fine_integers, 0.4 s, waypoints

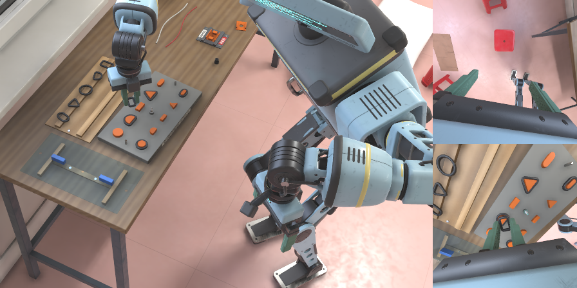R 505 -258 90, -1 0 -100, -100 10 1, 22. L 429 364 306, 0 0 -100, 0 -100 0, 110. Base. Camera 919 911 1456, -32 -53 -78, -89 44 7
50533,-25832,9011,21064,-23184,-75,2150,42933,36369,30611,31414,8,-3,11000,0,0,0

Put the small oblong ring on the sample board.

44743,-22568,7986,15590,-27192,-137,1553,42936,36371,30641,31416,6,3,11000,0,7,-1
